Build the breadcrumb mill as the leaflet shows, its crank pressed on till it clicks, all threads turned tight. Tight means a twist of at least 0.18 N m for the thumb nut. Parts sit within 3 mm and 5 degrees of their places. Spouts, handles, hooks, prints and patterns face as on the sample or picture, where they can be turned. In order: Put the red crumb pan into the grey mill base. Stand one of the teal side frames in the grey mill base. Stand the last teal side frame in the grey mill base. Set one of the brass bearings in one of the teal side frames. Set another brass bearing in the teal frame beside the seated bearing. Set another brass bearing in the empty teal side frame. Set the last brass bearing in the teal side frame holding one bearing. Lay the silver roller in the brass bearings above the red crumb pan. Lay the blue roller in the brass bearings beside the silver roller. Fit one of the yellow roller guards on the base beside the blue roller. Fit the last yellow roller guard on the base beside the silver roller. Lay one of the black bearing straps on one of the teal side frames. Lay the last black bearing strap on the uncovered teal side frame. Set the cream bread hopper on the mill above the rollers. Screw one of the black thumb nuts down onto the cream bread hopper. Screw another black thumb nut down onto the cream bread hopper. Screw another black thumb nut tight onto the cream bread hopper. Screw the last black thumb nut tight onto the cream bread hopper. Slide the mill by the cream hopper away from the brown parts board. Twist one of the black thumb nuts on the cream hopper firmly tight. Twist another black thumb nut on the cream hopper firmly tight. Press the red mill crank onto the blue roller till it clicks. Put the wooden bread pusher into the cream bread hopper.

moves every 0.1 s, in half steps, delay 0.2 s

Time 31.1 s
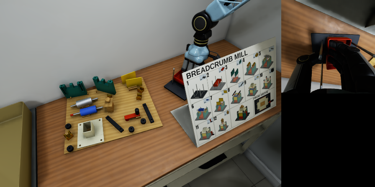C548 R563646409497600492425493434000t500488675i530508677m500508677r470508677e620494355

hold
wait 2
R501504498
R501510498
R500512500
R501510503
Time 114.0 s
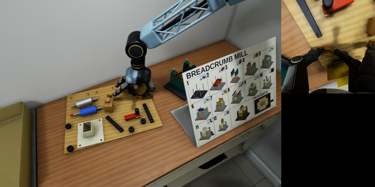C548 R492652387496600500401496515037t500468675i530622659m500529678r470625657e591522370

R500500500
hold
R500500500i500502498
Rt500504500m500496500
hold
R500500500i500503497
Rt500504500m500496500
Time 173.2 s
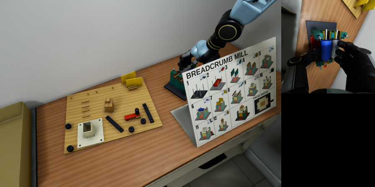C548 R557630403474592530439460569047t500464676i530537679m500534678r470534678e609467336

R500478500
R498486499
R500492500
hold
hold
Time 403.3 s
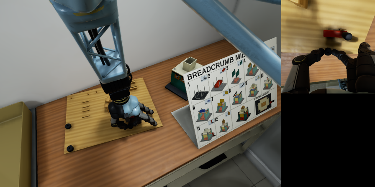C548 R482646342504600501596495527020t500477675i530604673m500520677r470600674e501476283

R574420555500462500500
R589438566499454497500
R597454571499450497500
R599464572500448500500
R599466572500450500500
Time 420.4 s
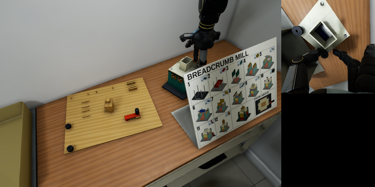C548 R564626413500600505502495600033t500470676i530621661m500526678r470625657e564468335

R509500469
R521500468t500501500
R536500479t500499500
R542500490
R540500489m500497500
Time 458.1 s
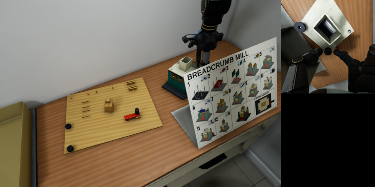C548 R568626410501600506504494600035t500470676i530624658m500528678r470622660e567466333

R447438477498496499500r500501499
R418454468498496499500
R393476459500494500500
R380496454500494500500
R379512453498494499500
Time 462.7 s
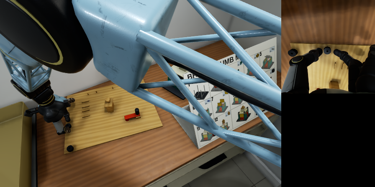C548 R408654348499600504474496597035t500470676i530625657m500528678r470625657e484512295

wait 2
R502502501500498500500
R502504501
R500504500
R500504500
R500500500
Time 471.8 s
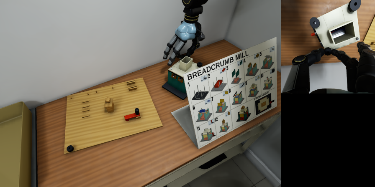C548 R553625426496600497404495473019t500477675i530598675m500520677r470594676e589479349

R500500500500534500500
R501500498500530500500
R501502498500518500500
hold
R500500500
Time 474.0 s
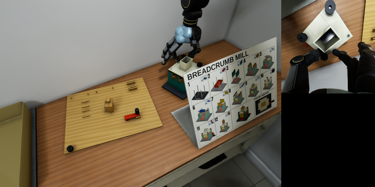C548 R550626421495600500400495500028t500472675i530600674m500524678r470596675e584475345

R508500541t500499501
R512500538i500512491r500512492
R518502530r500507495
R503500517m500496499
R482500505r500502498
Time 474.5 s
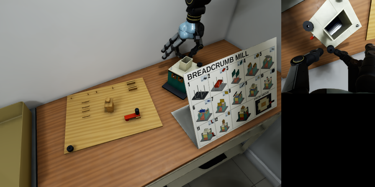C548 R555626429495600499400495500032t500473676i530618663m500528678r470616664e588479348

R467500490i500501499m500499500r500501499
R467500477i500502498r500503497
R479498464i500503498
R493500457i500503498m500501500r500503497
R489502460
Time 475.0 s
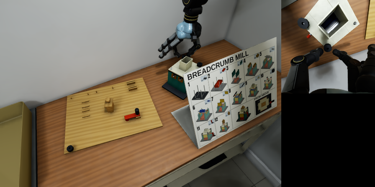C548 R551626429495600500400495500029t500472676i530622659m500525678r470621660e585480349

R482500470
R494500480
R513500490t500505498
R532500507
R534500522500500500500t500502499
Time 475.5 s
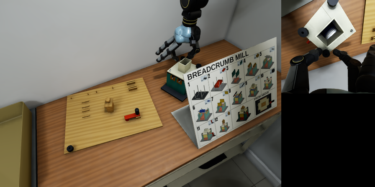C548 R549626421495600500400495500033t500470677i530625657m500526678r470624657e584475345

R521502536t500499500
R514502543m500493499
R515502540m500490499
R516500527m500491499
R498500510m500498500
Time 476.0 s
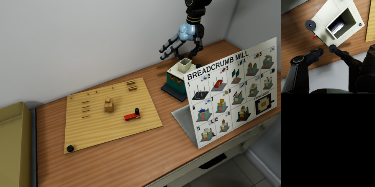C548 R555626429495600500400495500033t500473675i530625657m500528678r470624657e588480349

R479500497m500501500r500501500
R476500481
R485498469
R495498476m500501500
hold
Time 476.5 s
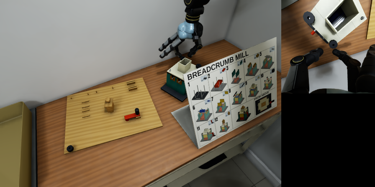C548 R553627428495600500400495500030t500472675i530625657m500525678r470625656e586479348

hold
hold
hold
R490498489
R481498483499498502500
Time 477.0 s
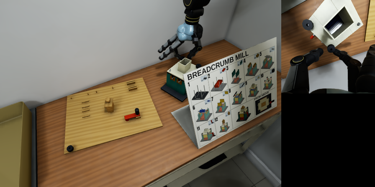C548 R553626426495600500400495500031t500472675i530625657m500526678r470625657e586478347

R477498492
R483500504
R490502489
R495500467
R488498462t500502500
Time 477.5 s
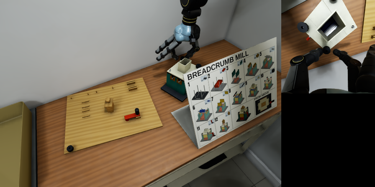C548 R549626425495600500400495499032t500471676i530625657m500526678r470625657e584478347

R482500470t500503500
R496502483t500504500
R518500495
R531500509
R533500523
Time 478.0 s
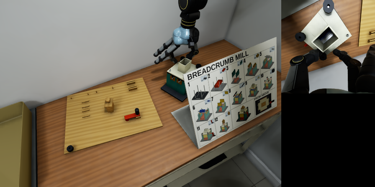C548 R547626418495600500400495499031t500471676i530625657m500526678r470625657e583474344

R520500535t500499500
R508500541
R510500537
R516500529m500496499
R503498517
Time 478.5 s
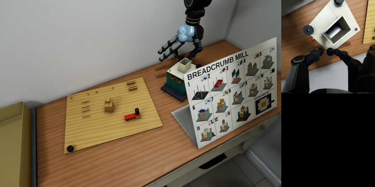C548 R553626425494600500400494499032t500473676i530625657m500528679r470625657e587478347

R483500503
R467500490
R467500477m500501500
R480500465m500501500
R493500457
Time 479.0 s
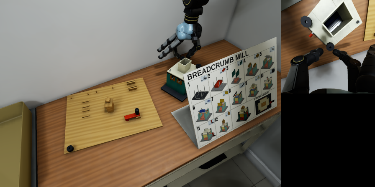C548 R550626427494600500400494499029t500472676i530625657m500525678r470625657e585478347

R488498462
R482498470t500503499
R495500481t500504499
R516500494t500504499
R531500509
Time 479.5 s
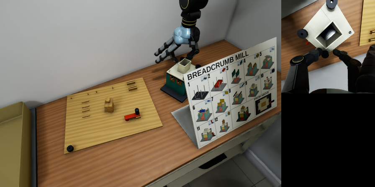C548 R547626418495600500400495499033t500470676i530625657m500526678r470625657e583474344

R533500523t500501500
R521500536t500499500
R510500542t500499500
R512502538m500495499
R514502528m500494499
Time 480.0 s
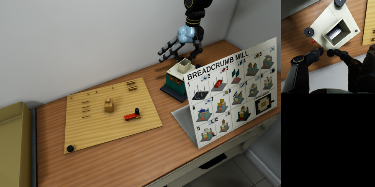C548 R552626422494600500400494499034t500473676i530625657m500530679r470625657e587476345

R500498511m500494499
R480498496m500498500
R477500479
R485500469m500501500
R494498478
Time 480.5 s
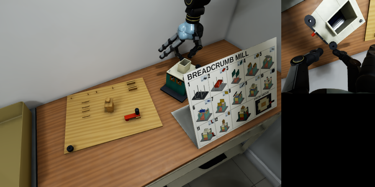C548 R553626427494600500400494499029t500472676i530625657m500524678r470625657e587479348

hold
hold
hold
R501500498
hold
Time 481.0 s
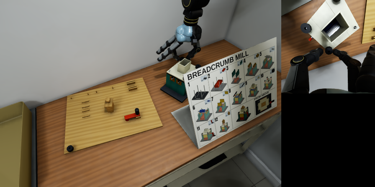C548 R550626423494600500400494499030t500472676i530625657m500525678r470625657e586476346

hold
hold
R496500498
R492500499501502498500
R487500505
R485500509500500500500
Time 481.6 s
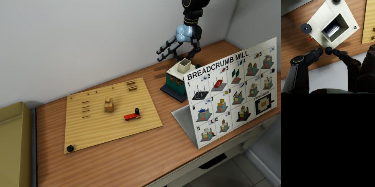C548 R550626423494600500400494499030t500472676i530625657m500525678r470625657e586476346

R491500490
R495500467
R488500462
R482500470t500502500
R496500483t500503500
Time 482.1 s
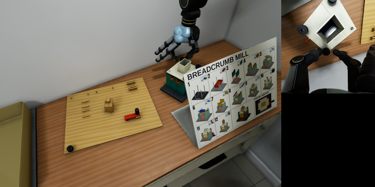C548 R548626420495600500400495500032t500470676i530625657m500525678r470625657e583475344

R516500494
R531500509
R533500523t500501500
R520500535t500499500
R508500541t500499500
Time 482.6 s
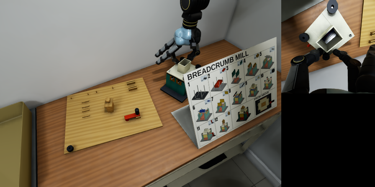C548 R549626417495600500400495500029t500473676i530625657m500525678r470625657e584474344

R509500539
R516502529
R503500517m500497499
R483498503m500497500
R468500488m500499500
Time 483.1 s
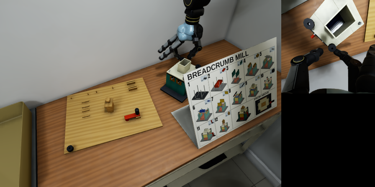C548 R553626427495600500400495500032t500472676i530625657m500528678r470625657e587478348

R468500477
R482500466
R492498459
R489500460
R483500469t500502499
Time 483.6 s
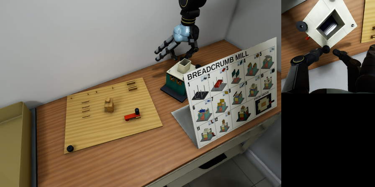C548 R548626423495600500400495500031t500471676i530625657m500525678r470625657e584477346

R494500480t500504499
R513500490t500505499
R530500507t500505499
R533500523t500502500
R521500536t500499500
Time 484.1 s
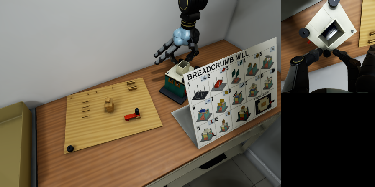C548 R547626417495600500400495499031t500471676i530625657m500525678r470625657e583473343

R514502543t500499500
R513502539m500491498
R514500528m500493498
R499498513m500498500
R482498496m500501500
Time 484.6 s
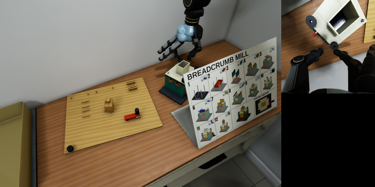C548 R553626425495600500400495500031t500473676i530625657m500527678r470625657e587478347

R477500479
R483500469
R495498476
hold
hold
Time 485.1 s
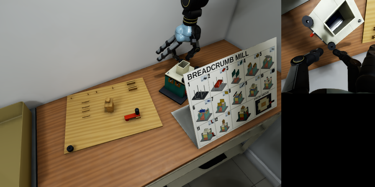C548 R550626423495600500400495500030t500472676i530625657m500525678r470625657e585477346

R500502500
hold
hold
R491500490
R481500483
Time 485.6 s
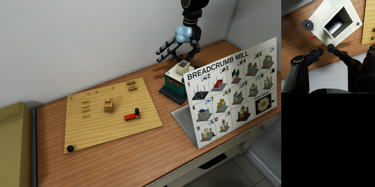C548 R550626422495600500400495500030t500472676i530625657m500526678r470625657e585476346

R479500493m500499501
R482500505
R491500491
R495500467
R489498460m500500499
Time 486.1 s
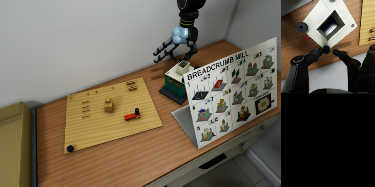C548 R546626421495600500400495500031t500471676i530625657m500525679r470625657e583476345

R484498471
R495500481t500504499
R513500490t500505499
R528500506t500505499
R532500523t500503499
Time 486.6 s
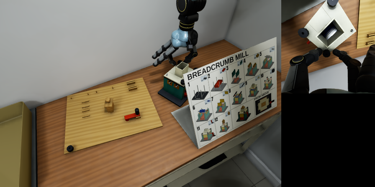C548 R545626414495600500400495499032t500470676i530625657m500525678r470625657e582472342

R521500536t500500499
R512500542t500499500
R513502539m500491499
R516500529m500493499
R502500514m500498500
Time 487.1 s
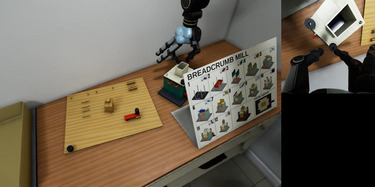C548 R550626421495600500400495500032t500473675i530625657m500528678r470625657e585475345

R483500503m500501500
R469500491
R468498477
R482498466
R493500457
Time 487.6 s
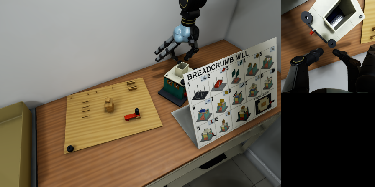C548 R547626423495600500400495500029t500473675i530625657m500525678r470625657e584477346

R492500464
R488498473
R498500484498500499500
R514502493
R526500509
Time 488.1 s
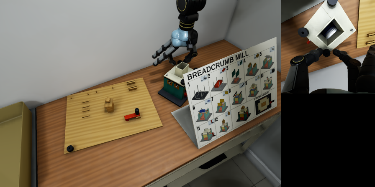C548 R544626413495600500400495500031t500472676i530625657m500525678r470625657e582472342

R532500523
R521500536
R511502544m500494499
R513502539m500491498
R515500526m500492498
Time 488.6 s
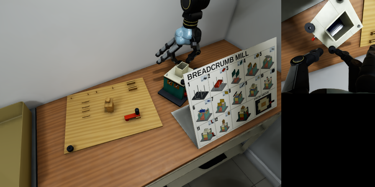C548 R549626420495600499400495500035t500472676i530625657m500530679r470625657e585475345

R500498509m500498499
R481498498m500501500
R476500481
R485500469
R495498476
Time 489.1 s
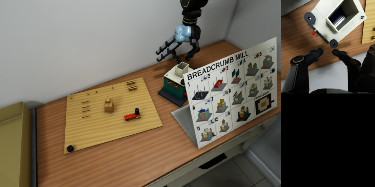C548 R549626423495600499400495500029t500472676i530625657m500525677r470625657e585477346

hold
hold
hold
hold
R491500490
R483500484501500503500
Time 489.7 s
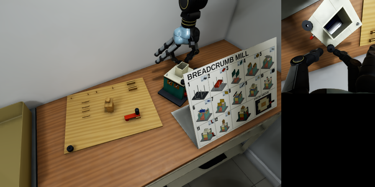C548 R548626419495600500400495500031t500472676i530625657m500526678r470625657e584475345

R479500493
R485498504500500500500
R491500490
R495500467
R489500460
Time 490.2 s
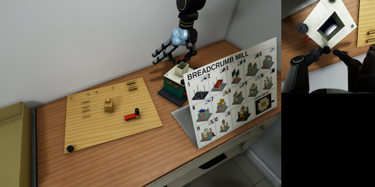C548 R544626417494600500400494500031t500472676i530625657m500526678r470625657e582474344

R484500471
R496500485t500503500
R516500494
R529500508e510500502
R529500524t500501500
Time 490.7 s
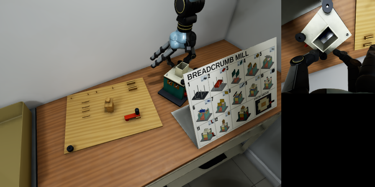C548 R542626410495600500400495500031t500472676i530625657m500526678r470625657e581471341

R517500536t500499500
R508500541
R512500538
R516502529m500498500
R504500515m500497500
